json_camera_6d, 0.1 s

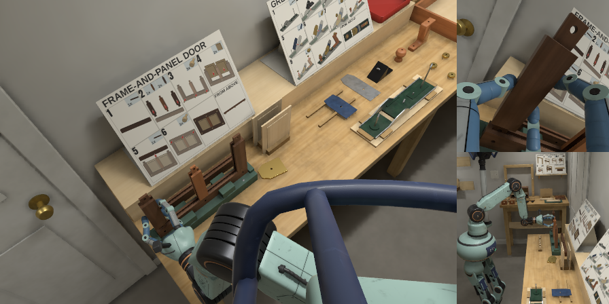R -195 164 967, -62 -63 47, 77 -58 25, 50, tips 0 -32 146, 28 20 147, -28 17 145. Base. Camera 1890, -10 -56 -82
{"arm": {"position": [-0.195, 0.164, 0.967], "rotation": [-0.112, -0.521, -0.846, 0.773, -0.580, 0.255], "gripper": 0.050, "thumb": [0.000, -0.032, 0.146], "index": [0.028, 0.020, 0.147], "middle": [-0.028, 0.017, 0.145]}, "base": [0.000, 0.000, 0.000]}

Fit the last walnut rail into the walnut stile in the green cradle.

{"arm": {"position": [-0.194, 0.167, 0.971], "rotation": [-0.111, -0.521, -0.846, 0.773, -0.580, 0.255], "gripper": 0.035, "thumb": [0.000, -0.023, 0.143], "index": [0.028, 0.016, 0.146], "middle": [-0.026, 0.011, 0.144]}, "base": [0.000, 0.000, 0.000]}
